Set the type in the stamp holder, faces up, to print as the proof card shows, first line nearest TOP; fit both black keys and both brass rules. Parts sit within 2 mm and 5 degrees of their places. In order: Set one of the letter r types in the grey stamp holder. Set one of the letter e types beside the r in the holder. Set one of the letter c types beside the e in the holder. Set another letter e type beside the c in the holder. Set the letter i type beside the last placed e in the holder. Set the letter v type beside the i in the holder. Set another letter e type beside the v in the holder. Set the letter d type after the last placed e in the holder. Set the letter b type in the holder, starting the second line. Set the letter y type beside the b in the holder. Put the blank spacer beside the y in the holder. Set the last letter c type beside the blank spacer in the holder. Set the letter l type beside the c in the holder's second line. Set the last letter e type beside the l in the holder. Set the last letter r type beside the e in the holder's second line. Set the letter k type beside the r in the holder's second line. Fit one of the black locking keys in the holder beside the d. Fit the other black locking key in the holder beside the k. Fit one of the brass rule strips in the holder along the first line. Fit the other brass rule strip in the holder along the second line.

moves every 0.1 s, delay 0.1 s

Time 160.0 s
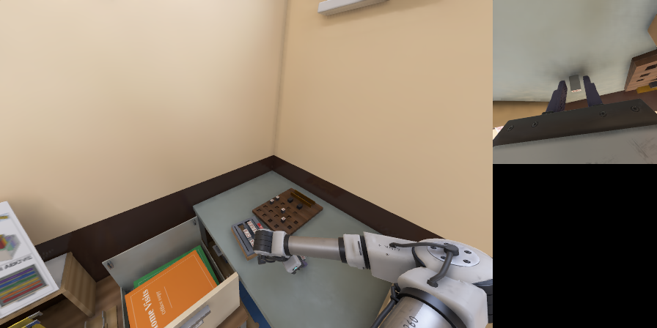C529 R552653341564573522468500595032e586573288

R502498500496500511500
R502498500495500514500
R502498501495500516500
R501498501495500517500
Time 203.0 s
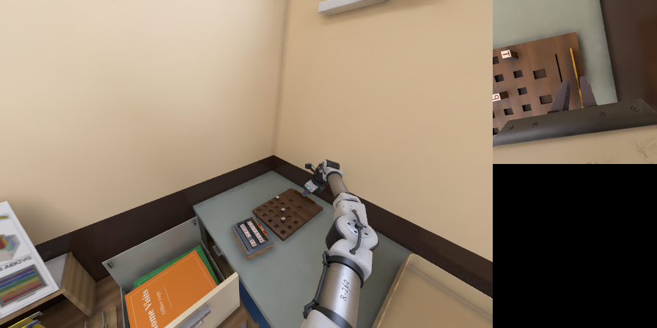C529 R578643425482591538579490561021e564588315

hold
hold
R500506500
R501511501
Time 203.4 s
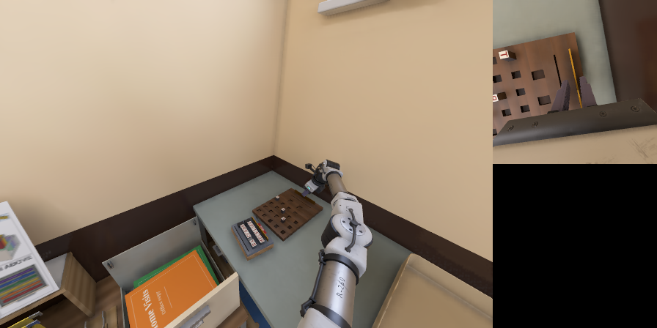C529 R578644426482591538579490561021e561589317

R501512501
R499510501
R500507500
R500504500
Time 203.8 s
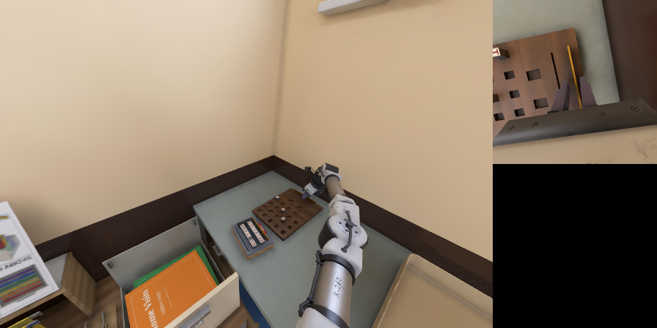C529 R578649426482591538579490561021e560591318

hold
R500501500500500500480
hold
hold
hold
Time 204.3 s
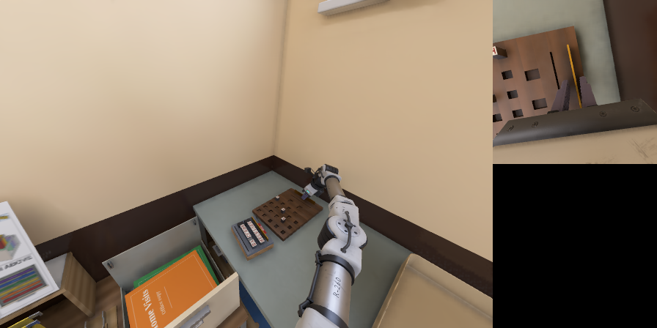C529 R579649426482591538579490561021e560591318

hold
hold
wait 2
R500493500
R500485500
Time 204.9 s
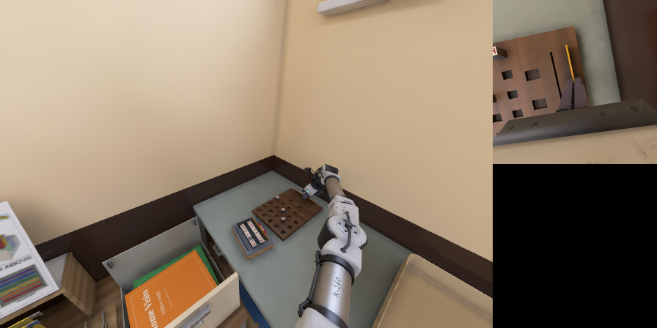C529 R578649426482591538579490561003e560591318

R498474498
R494468495
R484473488
R474481480
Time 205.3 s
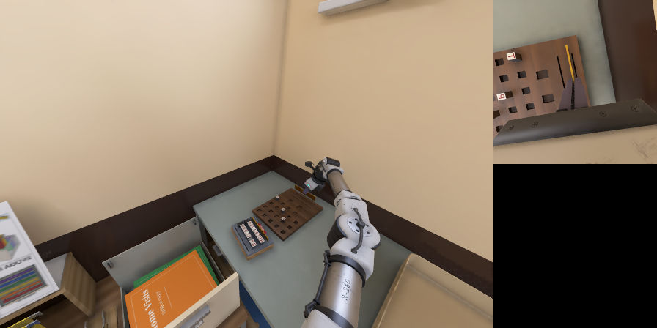C529 R577638425483591538579490561002e564587315

R467490474500500501500
R461496469499501502500
R457500467499502502500
R456500466499503502500
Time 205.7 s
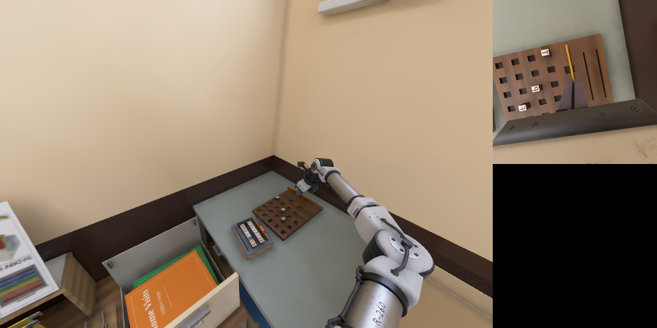C529 R562635413482591538580491560002e578584302

R456500466498503502500
R456501467498504503500e511499483
R457501467498504503500
R456500467498504503500
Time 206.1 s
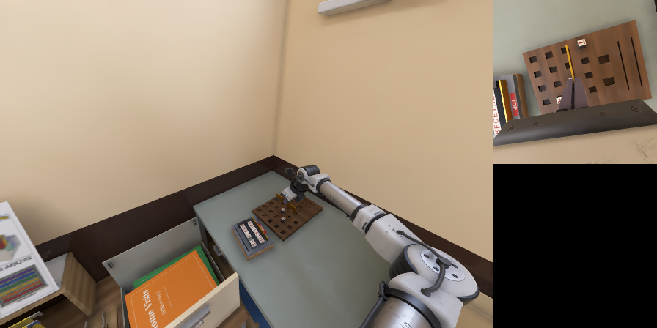C529 R544635398482591537583494555002e585583292

R456500467498503502500
R457500467499503502500
R457501466499503503500
R457500467498503503500
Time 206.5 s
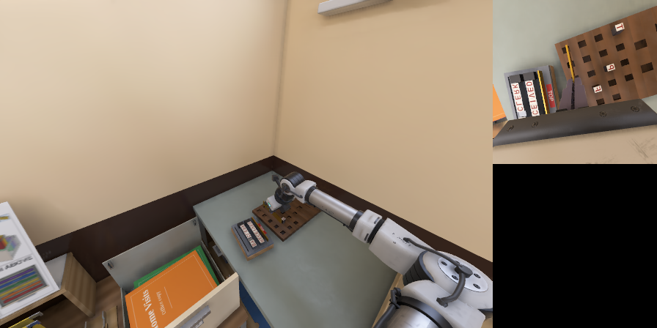C529 R523636382481591536586498550002e587580287

R457500467498503502500
R456500467499502501500
R458501468500501501500
R462502471
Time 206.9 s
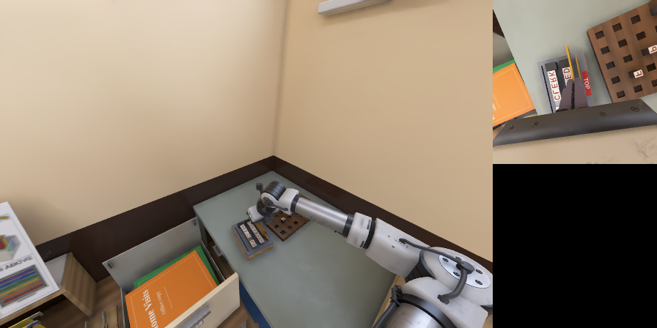C529 R508636369480591535588500548002e587578287

R468503476
R476504481
R484504488
R493502494
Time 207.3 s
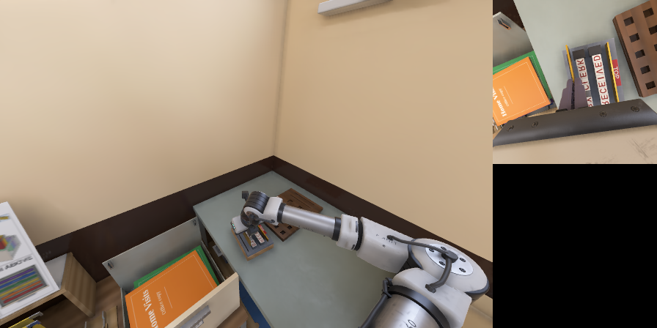C529 R495638359480591535588501547002e584578292

hold
hold
hold
R500501501
R500503501
